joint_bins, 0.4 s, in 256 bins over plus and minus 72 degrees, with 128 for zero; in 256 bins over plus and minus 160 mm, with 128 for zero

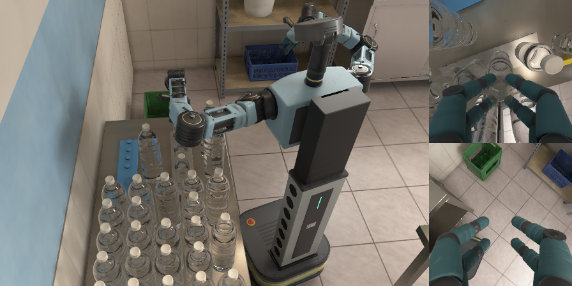R joints 80 48 -55 118 76 -103 127, 482 -163 364, 42 8 -91, 40 -91 11, 31, tips 19 -23 131, 19 23 131, -19 23 131, -19 -24 131. L joints 61 114 -60 127 101 -85 159, 301 442 252, 0 0 -100, 80 -59 0, 12, tips 19 14 129, 19 -14 130, -19 -13 130, -19 14 130. Torso joints 680. Base. Camera -856 778 1371, 63 -27 -72, -38 -92 1

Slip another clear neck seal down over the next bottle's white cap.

128 128 128 128 128 128 128 70 128 128 128 128 128 128 128 128 128 128 128 128 127 128 125 128 126 132 128 0 128 128 128 128 128 128 128 128 128 128 128 128 128 128 128 128
